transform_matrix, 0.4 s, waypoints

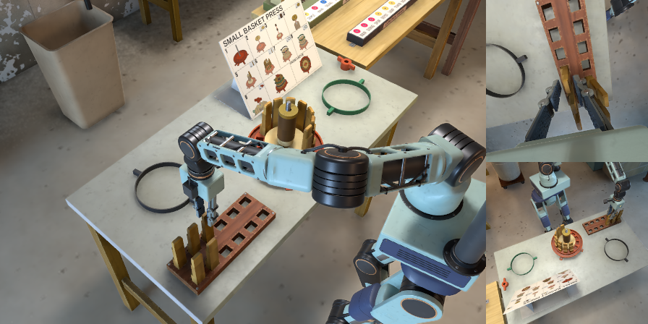R 521 259 144, 0 1 -100, -98 20 0, 30. Base. Camera 77 817 1176, 33 -56 -76, -87 -50 -1
matrix: -0.195 -0.981 0.000 0.521 -0.981 0.195 0.007 0.259 -0.007 0.001 -1.000 0.144; gripper: 0.030
base: 0.000 0.000 0.000

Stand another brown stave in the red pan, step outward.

matrix: -0.200 -0.980 0.002 0.521 -0.980 0.200 -0.004 0.259 0.004 -0.003 -1.000 0.145; gripper: 0.000
